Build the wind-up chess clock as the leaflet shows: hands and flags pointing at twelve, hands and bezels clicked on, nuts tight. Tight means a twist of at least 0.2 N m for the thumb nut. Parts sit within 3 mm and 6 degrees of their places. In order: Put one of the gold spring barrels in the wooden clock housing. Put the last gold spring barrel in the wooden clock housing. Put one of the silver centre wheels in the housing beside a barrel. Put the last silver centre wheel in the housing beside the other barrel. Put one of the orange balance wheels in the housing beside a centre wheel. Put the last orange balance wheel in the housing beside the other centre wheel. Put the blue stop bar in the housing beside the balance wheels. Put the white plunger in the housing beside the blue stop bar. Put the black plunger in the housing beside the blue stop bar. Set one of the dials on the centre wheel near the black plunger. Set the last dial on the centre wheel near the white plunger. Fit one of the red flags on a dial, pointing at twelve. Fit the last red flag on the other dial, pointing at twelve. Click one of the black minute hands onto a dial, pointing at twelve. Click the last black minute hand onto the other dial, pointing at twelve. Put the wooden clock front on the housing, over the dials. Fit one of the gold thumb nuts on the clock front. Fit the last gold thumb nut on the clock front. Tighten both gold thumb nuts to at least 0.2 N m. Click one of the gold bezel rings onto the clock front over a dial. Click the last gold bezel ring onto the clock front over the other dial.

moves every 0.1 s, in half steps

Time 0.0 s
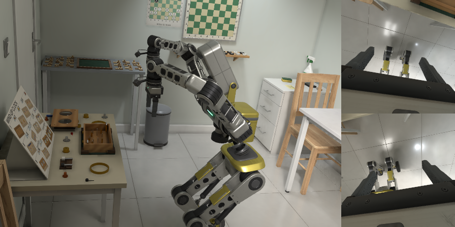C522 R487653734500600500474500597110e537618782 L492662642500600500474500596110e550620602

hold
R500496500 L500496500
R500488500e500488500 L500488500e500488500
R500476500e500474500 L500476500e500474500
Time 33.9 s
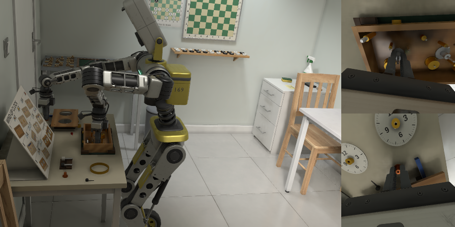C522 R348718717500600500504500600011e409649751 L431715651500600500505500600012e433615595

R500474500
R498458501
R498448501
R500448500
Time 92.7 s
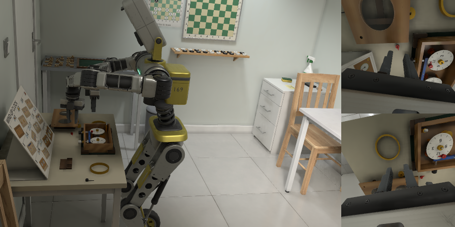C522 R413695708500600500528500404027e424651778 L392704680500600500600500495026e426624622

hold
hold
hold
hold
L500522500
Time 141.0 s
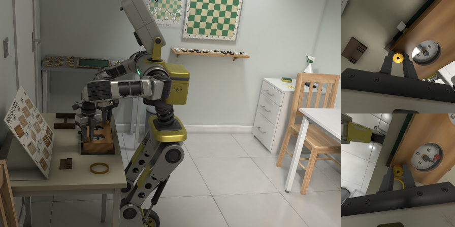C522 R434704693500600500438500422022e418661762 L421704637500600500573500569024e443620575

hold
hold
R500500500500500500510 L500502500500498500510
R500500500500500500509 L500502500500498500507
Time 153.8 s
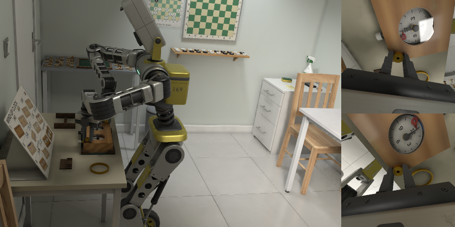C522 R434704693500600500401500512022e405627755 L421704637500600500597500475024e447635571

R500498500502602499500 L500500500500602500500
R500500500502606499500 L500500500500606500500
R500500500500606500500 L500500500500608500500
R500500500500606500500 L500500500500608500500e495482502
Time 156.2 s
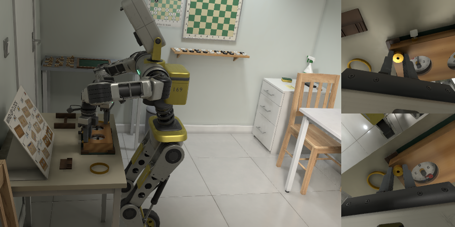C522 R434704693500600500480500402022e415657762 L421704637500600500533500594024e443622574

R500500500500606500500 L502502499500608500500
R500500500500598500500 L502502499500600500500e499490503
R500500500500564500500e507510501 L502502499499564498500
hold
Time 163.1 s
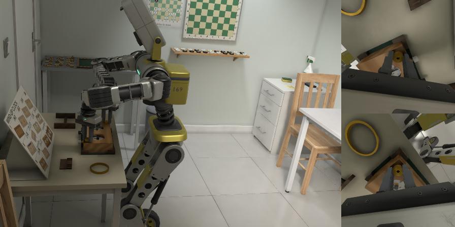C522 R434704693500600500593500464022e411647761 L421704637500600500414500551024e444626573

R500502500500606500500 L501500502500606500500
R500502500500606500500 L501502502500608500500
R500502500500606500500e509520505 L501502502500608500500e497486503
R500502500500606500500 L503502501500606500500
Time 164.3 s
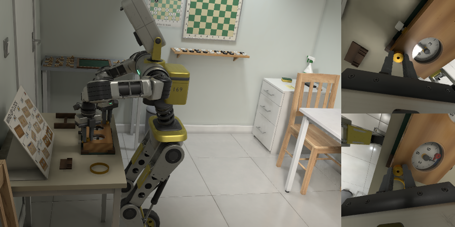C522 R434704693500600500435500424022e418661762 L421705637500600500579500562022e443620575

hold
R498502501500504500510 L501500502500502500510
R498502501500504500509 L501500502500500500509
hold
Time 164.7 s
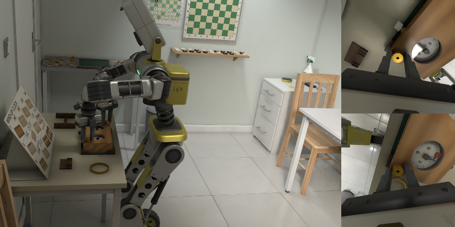C522 R434705693500600500433500425031e418661762 L421705637500600500579500561031e443620575

hold
R500496500 L499496498
R500478500 L501474497500496500500
R496460502500498500540 L505452491500488500540
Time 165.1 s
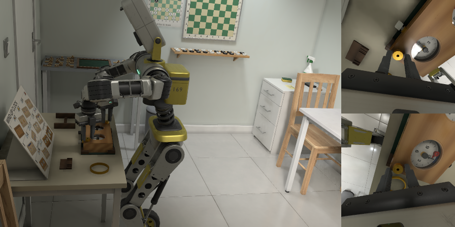C522 R434702693500600500433500426031e418660762 L421701637500600500578500563032e443619574

R474458516500494500540 L522456460500474500540
R450468535500492500540 L540476427500458500540
R438488554500490500537 L552496409500450500527
R442504567500490500500 L554506406500450500500e601504431
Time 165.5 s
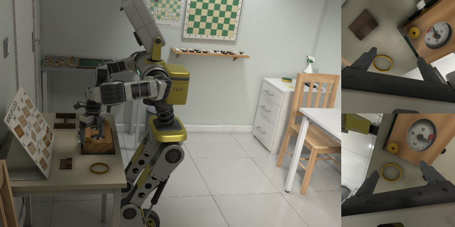C522 R424697701500600500438500422098e419653771 L430697621500600500555500584099e457617562

R461518579500490500500 L554514406499450498500
R483530580501490502500 L552522409500450500500
R498552560501490502500 L545548423500452500500
R502572534500492500500 L535570441499454498500
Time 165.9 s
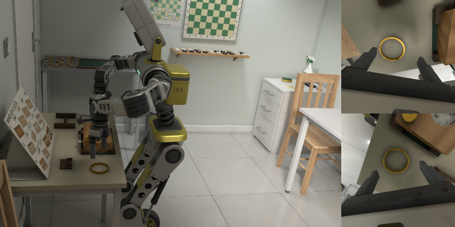C522 R420705716500600500444500417098e431648786 L440704604500600500522500598099e480621551

R500568515500494500500e517510508 L517570464499462498500e527538492
R501548506500496500500 L506556484500472500500
R501524502 L503532497498486501500
hold
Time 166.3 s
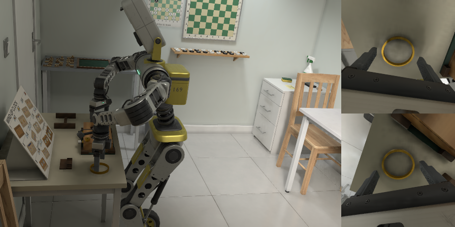C522 R420714717500600500446500416098e433650788 L442714600500600500505500600099e483627550

L500500500500500500500
hold
hold
hold
hold
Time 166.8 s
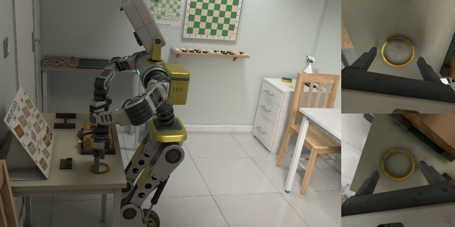C522 R420714717500600500446500416098e433650788 L442714600500600500505500600099e483627550

R499512498
R501524497
R502528499
R501522502
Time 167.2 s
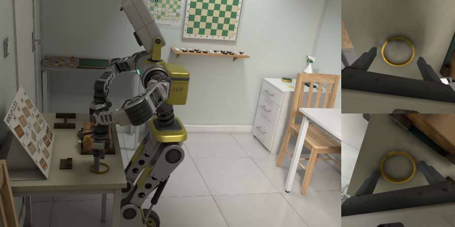C522 R420718717500600500446500416098e433651787 L442714600500600500505500600099e483627550

R501514502
hold
R500500500500498500500
R500498500500498500460
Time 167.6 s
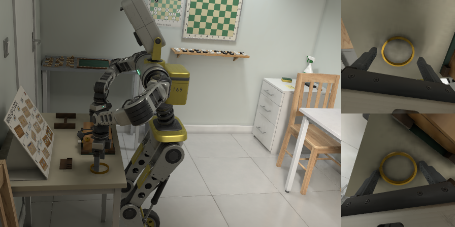C522 R421720717500600500446500416097e434652787 L442714600500600500505500600099e483627550

R500500500500500500460
R500500500500500500460
R500500500500500500490
R499496498500500500490
R499472498500500500490
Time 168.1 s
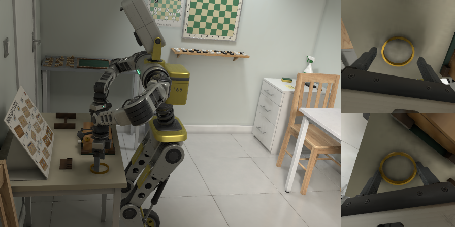C522 R421719717500600500446500416082e434652787 L442714600500600500505500600099e483627550

R501442497
R502418486
R502408466
R506424434
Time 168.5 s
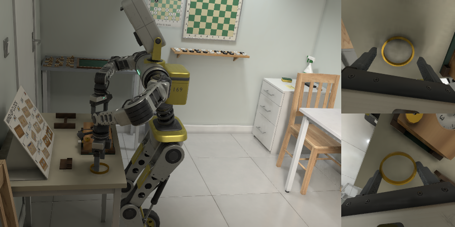C522 R421706715500600500446500416082e430649785 L442714600500600500505500600099e483627550

R510448408e424522407
R512472394e424528383
R512486390e431516380
R512500390e443504381
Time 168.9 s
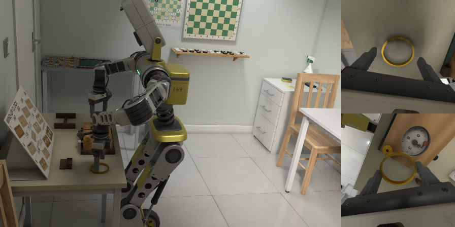C522 R423696695500600500446500416082e414653763 L442714600500600500505500600099e483627550

R510510399e462506394
R506528436
R502542475
R501532497
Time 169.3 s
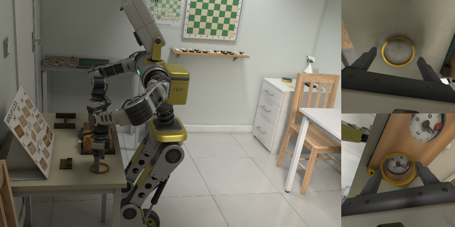C522 R425701678500600500446500416082e410656748 L442714600500600500505500600099e483627550

hold
L500500500
hold
R498500501 L500502500
R498504501501500502500 L502512499
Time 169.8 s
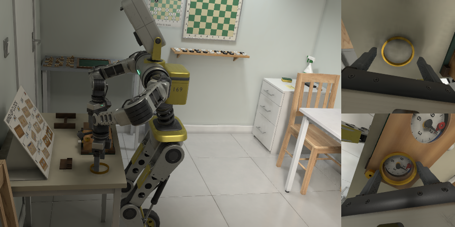C522 R425703678500600500446500416082e410657748 L442714600500600500505500600099e483627550

R497510499 L502522499
R500512500 L502524499
R500510500 L500522500
R500506500 L500514500
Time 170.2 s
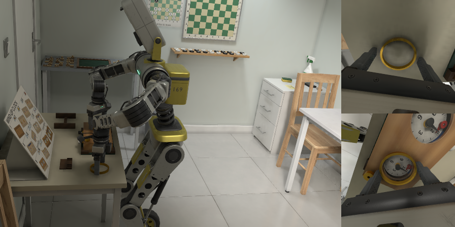C522 R425705678499600500446500416082e411658748 L442719600500600500505500600099e481629551

hold
hold
R500502500500500500510 L500500500500500500460
R500502500500500500508 L500500500500500500460
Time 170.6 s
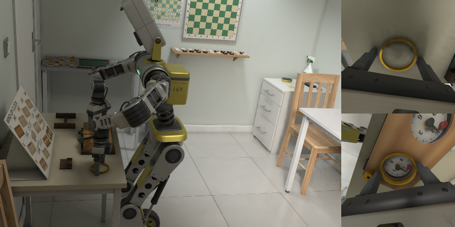C522 R425705678500600500446500416092e411658748 L442720600500600500505500600082e481629551

L500500500500500500460
L500500500500500500490
R500498500 L500496500500500500490
R500486500 L500480500500500500490
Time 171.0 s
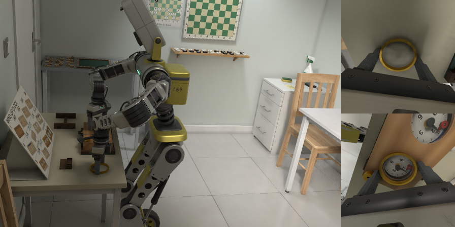C522 R425705678500600500446500416090e411658748 L442719600500600500505500600082e481629551

R500476500 L500462500
R500480500 L500456500
L500462500
L498478501
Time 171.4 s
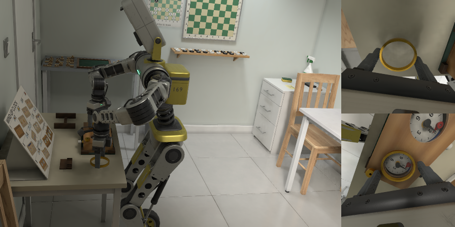C522 R424702678500600500446500416090e410656748 L442711600500600500505500600082e484626550

L500492500
hold
R500500500500500500480
hold
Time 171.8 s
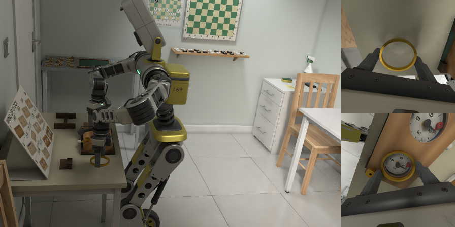C522 R425702678500600500446500416081e410656748 L442710600500600500505500600082e485626550

hold
hold
R500502500
R500508500
R500514500
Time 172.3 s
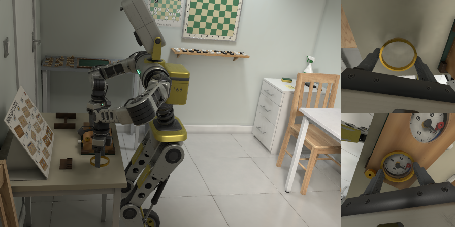C522 R425703678500600500446500416070e410657748 L442710600500600500505500600082e485626550

R500516500
R500520500
R500526500
R498530501
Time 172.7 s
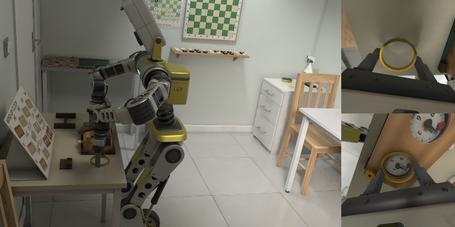C522 R425703678500600500446500416070e410657748 L442710600500600500505500600082e485626550

R498530501
hold
R498518501
R498508501
R498506501
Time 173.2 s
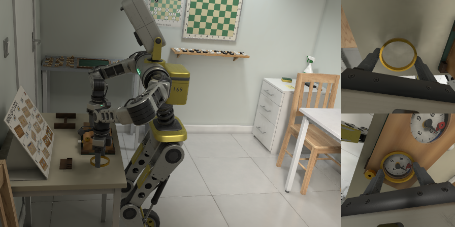C522 R425703678500600500446500416070e410657748 L442710600500600500505500600082e485626550

hold
hold
hold
R497480503 L497476503
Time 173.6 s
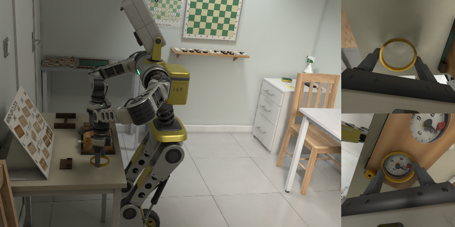C522 R425703678500600500446500416070e410657748 L442710600500600500505500600082e485626550

R495458513 L495452513
R485462544 L491440539
R475484572 L487444565
R473500573 L481462585
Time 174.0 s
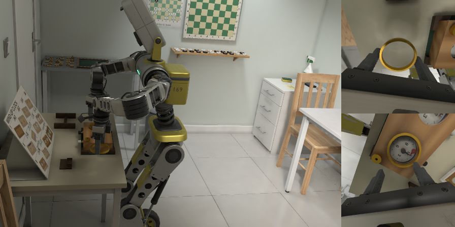C522 R421697689499600500446500416070e411653757 L440698610500600500505500600082e479623551

R482506552 L478482597
R490504526 L478492602
R496502511 L478494602
L477494600e401494577
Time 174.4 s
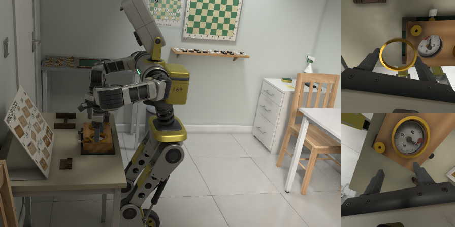C522 R419697694500600500446500416070e415651765 L435696632500600499505501600082e456622563

L477498600
L477506596
L481518585
L488532551
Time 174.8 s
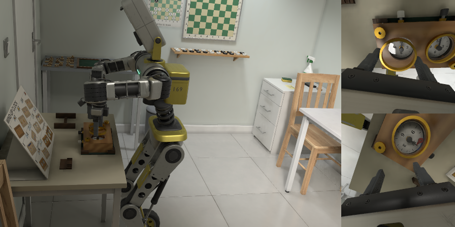C522 R419697694500600500446500416070e415651765 L430698651500600499505501600082e438623580

L496538519
L501528502
hold
R500500500
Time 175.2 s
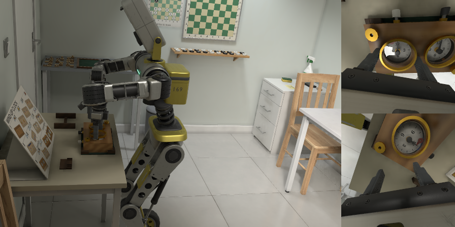C522 R419697694500600500446500416070e415651765 L430703652500600500505500600082e437627583

L499500498
hold
L499504498
L500508496
hold
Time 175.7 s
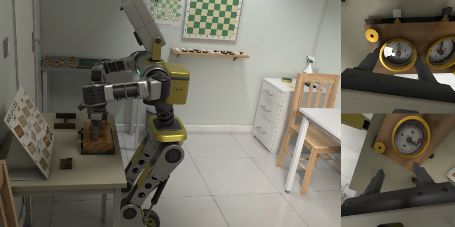C522 R419697694500600500446500416070e415651765 L430704651500600500505500600082e437627583

L500504500
L500506500
L500508500
hold
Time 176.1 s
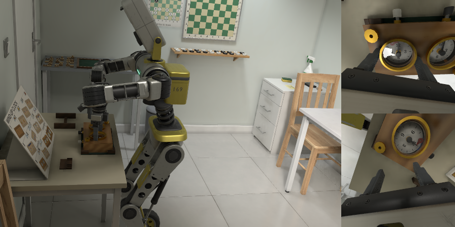C522 R419697694500600500446500416070e415651765 L430705651500600500505500600082e437628583

L500502500500500500510
L500502500500500500508
L500498500
L500486500
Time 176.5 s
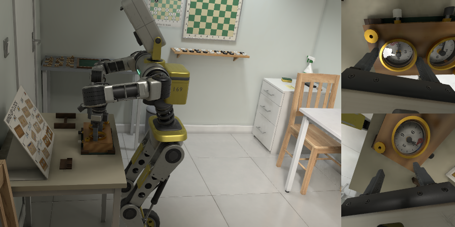C522 R419697694500600500446500416070e415651765 L430705651500600500505500600090e437628583

L500476500
L500480500
hold
hold
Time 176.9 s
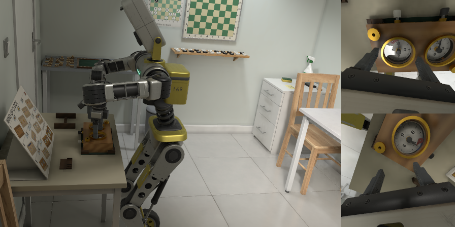C522 R419697694500600500446500416070e415651765 L430701651500600500505500600090e437626582

L499502498500500500480
hold
L500500500
hold
hold
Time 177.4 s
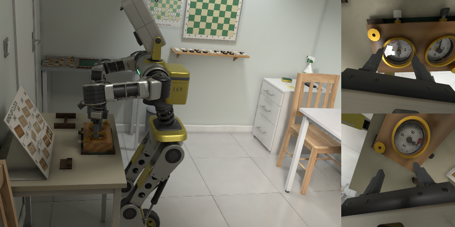C522 R419697694500600500446500416070e415651765 L430702651500600500505500600070e437626582

L500506500
L500514500
L500518500
L500518500
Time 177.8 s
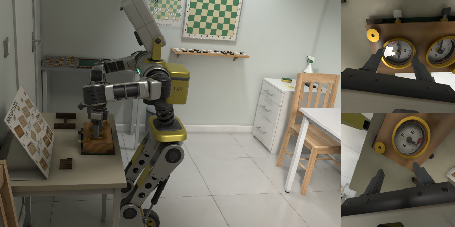C522 R419697694499600500446500416070e415651765 L430703651500600500505500600070e437627582

L500524500
L500530500
L499530498
L499528498
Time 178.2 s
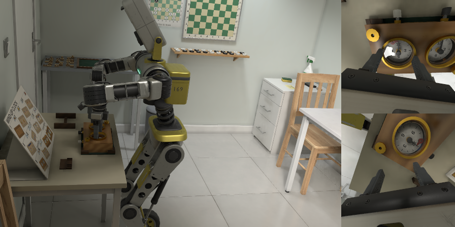C522 R419697694499600500446500416070e415651765 L430703651500600500505500600070e437627583

L499518498
L500506500
L500504500
hold
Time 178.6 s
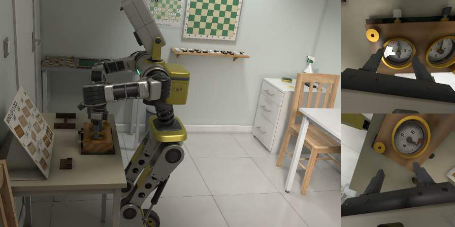C522 R419697694500600500446500416070e415651765 L430703651500600500505500600070e437627583

hold
hold
R503484497 L499478498
R506464495 L500452496
R510446493e481468487 L504426485
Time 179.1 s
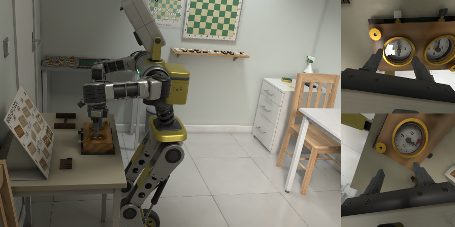C522 R419695693500600500446500416070e414650764 L430700651500600500505500600070e438624581

R514440492e476450486 L508416474e527444473
R510450493e480454489 L508428473
R507464497e487462490 L505450478
R504482498e493478494 L503474488
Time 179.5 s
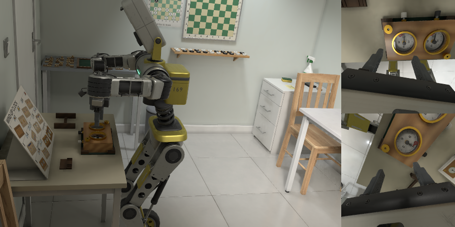C522 R422683692499600500446500416070e409641762 L432683646500600500505500600070e443615576

hold
hold
hold
hold
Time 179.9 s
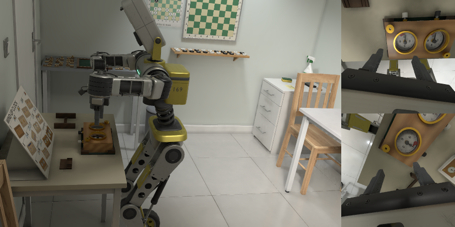C522 R422682692500600500446500416070e409640762 L432682645500600500505500600070e443614575

hold
hold
hold
hold
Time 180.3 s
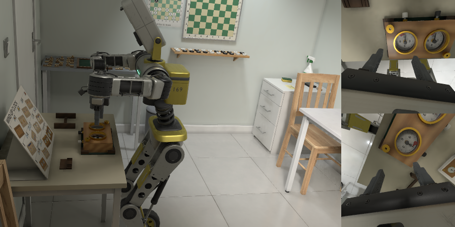C522 R422682692500600500446500416070e409640762 L432682645500600500505500600070e443614575

done
